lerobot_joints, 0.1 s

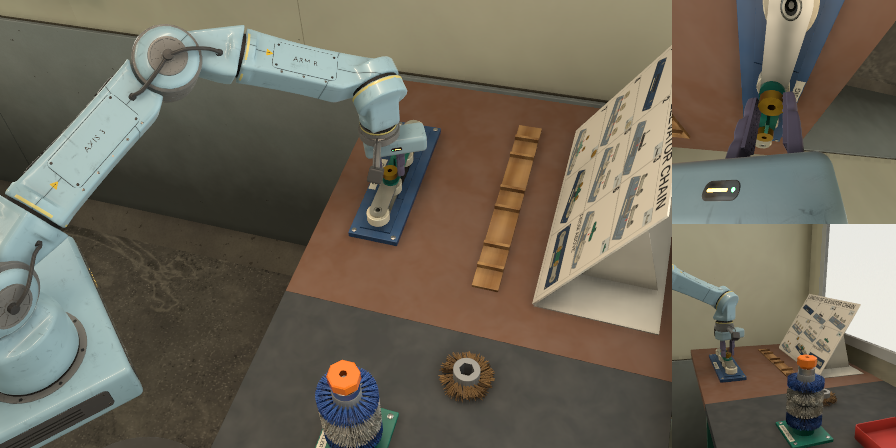R joints -25 68 -52 68 -105 -78 108, 709 27 70, 1 1 -100, -92 39 0, 26. Torso joints 581. Base. Camera 245 -833 1056, 26 61 -75, 87 -49 -10
{"j1.pos": -25.4, "j2.pos": 68.5, "j3.pos": -51.7, "j4.pos": 68.1, "j5.pos": -104.6, "j6.pos": -78.4, "j7.pos": 108.0, "grip.pos": 37, "t1.pos": 581.1, "forward.pos": 0.0, "left.pos": 0.0, "turn_left.pos": 0.0}

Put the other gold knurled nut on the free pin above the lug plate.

{"j1.pos": -27.0, "j2.pos": 71.0, "j3.pos": -56.3, "j4.pos": 66.9, "j5.pos": -99.5, "j6.pos": -81.6, "j7.pos": 132.6, "grip.pos": 0, "t1.pos": 581.7, "forward.pos": 0.0, "left.pos": 0.0, "turn_left.pos": 0.0}
